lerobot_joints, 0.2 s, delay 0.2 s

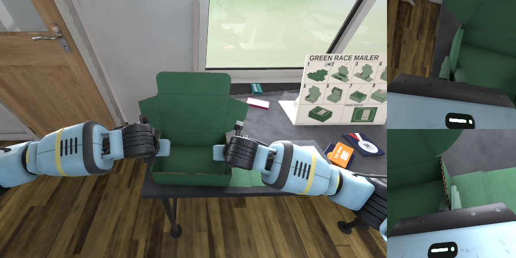R joints 83 32 -74 111 26 -86 72, 550 -119 18, 58 -1 -81, 0 -100 0, 3. L joints 98 36 -85 113 43 -83 78, 536 127 44, 49 -2 -87, -2 -100 1, 9. Torso joints 384. Base. Head 0 46. Camera 201 1 508, 70 0 -72, 0 -100 0
{"right_j1.pos": 82.6, "right_j2.pos": 32.0, "right_j3.pos": -73.5, "right_j4.pos": 110.8, "right_j5.pos": 26.4, "right_j6.pos": -85.6, "right_j7.pos": 72.2, "right_grip.pos": 2, "left_j1.pos": 97.9, "left_j2.pos": 35.8, "left_j3.pos": -85.2, "left_j4.pos": 113.4, "left_j5.pos": 43.0, "left_j6.pos": -82.5, "left_j7.pos": 77.8, "left_grip.pos": 8, "t1.pos": 383.8, "forward.pos": 0.0, "left.pos": 0.0, "turn_left.pos": 0.0, "pan.pos": 0.0, "tilt.pos": 46.0}

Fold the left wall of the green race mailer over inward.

{"right_j1.pos": 82.2, "right_j2.pos": 31.7, "right_j3.pos": -74.1, "right_j4.pos": 109.6, "right_j5.pos": 26.4, "right_j6.pos": -84.7, "right_j7.pos": 71.7, "right_grip.pos": 0, "left_j1.pos": 98.3, "left_j2.pos": 35.3, "left_j3.pos": -84.6, "left_j4.pos": 113.4, "left_j5.pos": 43.9, "left_j6.pos": -83.6, "left_j7.pos": 78.1, "left_grip.pos": 4, "t1.pos": 383.4, "forward.pos": 0.0, "left.pos": 0.0, "turn_left.pos": 0.0, "pan.pos": 0.1, "tilt.pos": 45.9}
